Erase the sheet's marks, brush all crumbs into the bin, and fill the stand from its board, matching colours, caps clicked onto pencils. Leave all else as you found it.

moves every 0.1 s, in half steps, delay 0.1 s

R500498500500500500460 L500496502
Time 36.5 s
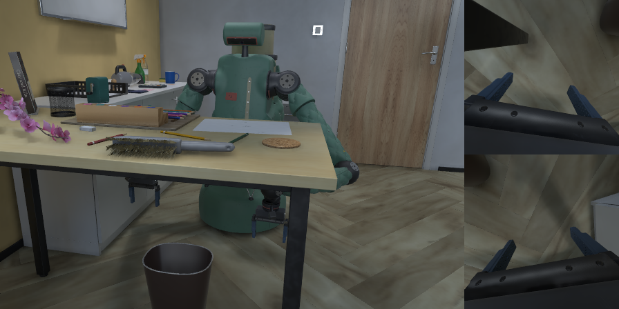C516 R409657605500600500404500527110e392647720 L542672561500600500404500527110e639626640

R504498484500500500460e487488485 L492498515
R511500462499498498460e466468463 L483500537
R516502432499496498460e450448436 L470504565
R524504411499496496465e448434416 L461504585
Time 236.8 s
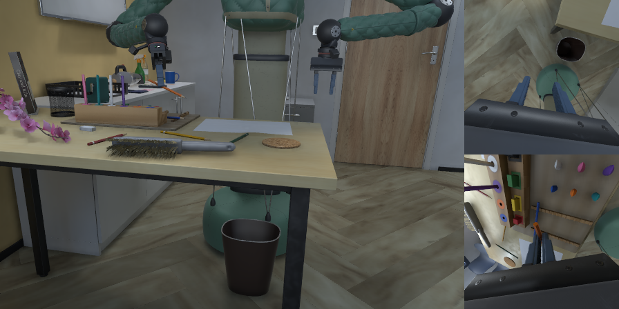C516 R441524549511590458479543588005e370476679 L588530580500600500402500518046e703450623

R479462441478478556500
R479466441480478559500
R479468441484480560500e512502435
R479472443487484561500e514500433
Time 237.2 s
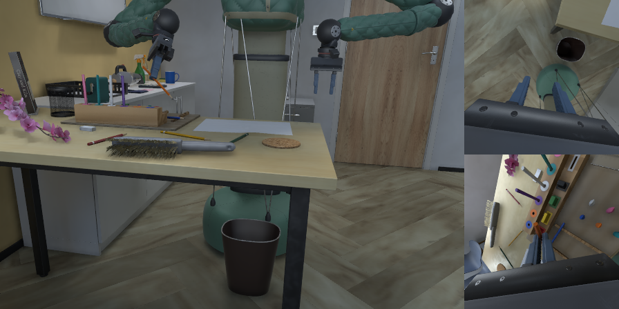C516 R437516536484581444448541575005e371476668 L588530580500600500402500518046e703450623

R480474446489486561500e516500432
R481476444493486564500
R479478443495488563500
R475490449497492547500
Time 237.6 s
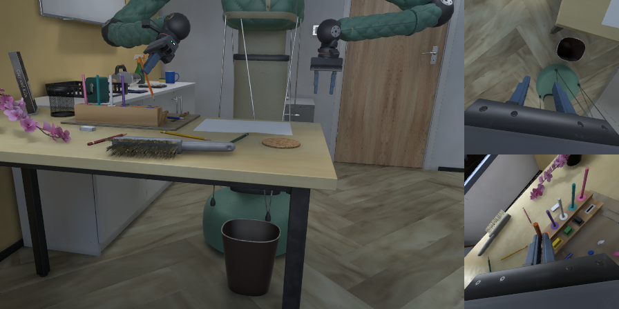C516 R433511524458564436427518565005e374476655 L588530580500600500402500518046e703450623

R475506459499496529500
R483508477499498512500
R494502492499500504500
hold
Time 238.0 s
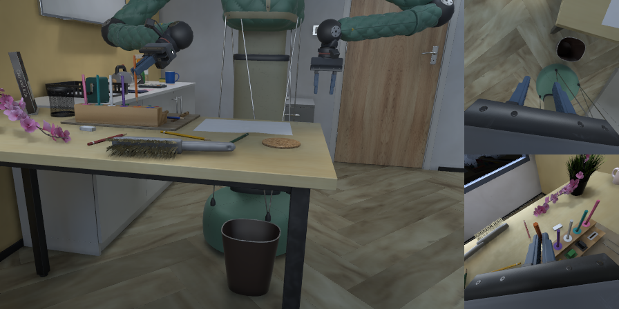C516 R429511515447552433422500562005e376476648 L588530580500600500402500518046e704450623

hold
R500504502e502498490
R502510500
R502516500
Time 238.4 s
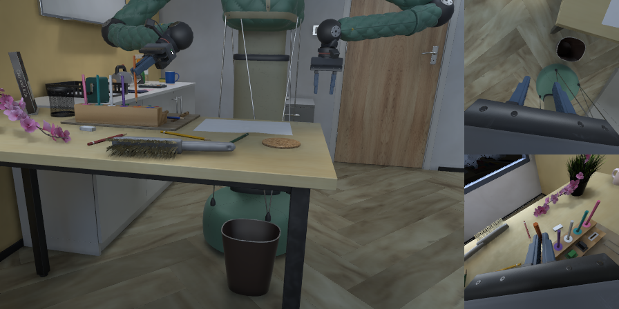C516 R429512515447552433422500563005e376476647 L588530580500600500402500518046e704450623

R501522502
R500528502498500500500
R499534504
R499538506496500501500
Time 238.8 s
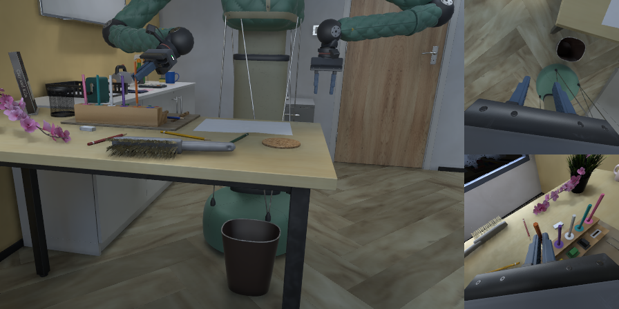C516 R430517515447552433422501563005e378478648 L588530580500600500402500518046e704450623

R499536506493500502500
R499530504494500501500e508508502
R500518502496500501513
R498510501
